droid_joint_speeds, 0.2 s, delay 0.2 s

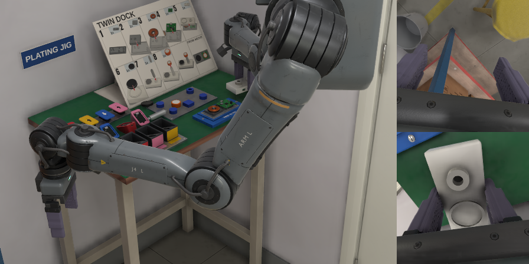R joints 7 18 68 72 43 -89 28, 162 -719 864, 0 -2 -100, 64 -77 2, 57. L joints 22 -6 -15 76 2 -98 15, 540 103 919, 0 0 -100, 0 100 0, 94. Torso joints 567. Base. Camera 111 1174 1783, 10 -86 -51, -99 -10 -3

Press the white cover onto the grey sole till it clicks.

[-0.16, -0.20, -0.06, 0.50, -0.45, -0.13, -0.65, 0.50, 0.00, 0.00, 0.00, 0.00, 0.00, 0.00, 0.00, 0.00, 0.000, 0.000, 0.000, 0.00]
